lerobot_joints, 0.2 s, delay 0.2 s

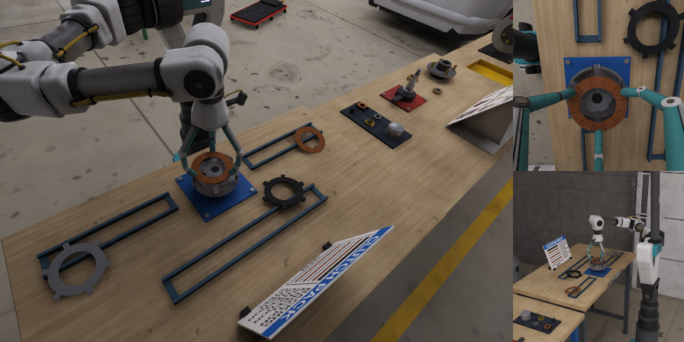R joints 92 52 -77 106 -88 102 -96, 482 -187 103, -1 -1 -100, 87 -50 0, 91, tips 0 -52 199, 45 25 199, -46 27 199. Torso joints 302. Base. Camera 894 -400 621, -49 43 -76, 59 80 8
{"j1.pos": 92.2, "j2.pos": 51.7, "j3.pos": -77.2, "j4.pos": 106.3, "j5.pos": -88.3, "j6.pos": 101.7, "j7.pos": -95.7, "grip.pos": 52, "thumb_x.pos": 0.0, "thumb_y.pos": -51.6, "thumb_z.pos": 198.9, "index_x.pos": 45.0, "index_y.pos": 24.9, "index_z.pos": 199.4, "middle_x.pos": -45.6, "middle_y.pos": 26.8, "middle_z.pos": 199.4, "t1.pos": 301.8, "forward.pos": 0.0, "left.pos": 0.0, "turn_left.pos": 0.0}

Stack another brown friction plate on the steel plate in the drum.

{"j1.pos": 91.0, "j2.pos": 51.2, "j3.pos": -77.4, "j4.pos": 107.2, "j5.pos": -89.4, "j6.pos": 100.3, "j7.pos": -94.9, "grip.pos": 44, "thumb_x.pos": 0.0, "thumb_y.pos": -32.7, "thumb_z.pos": 197.0, "index_x.pos": 17.9, "index_y.pos": 10.0, "index_z.pos": 195.4, "middle_x.pos": -17.9, "middle_y.pos": 10.6, "middle_z.pos": 195.3, "t1.pos": 301.8, "forward.pos": 0.0, "left.pos": 0.1, "turn_left.pos": 0.0}
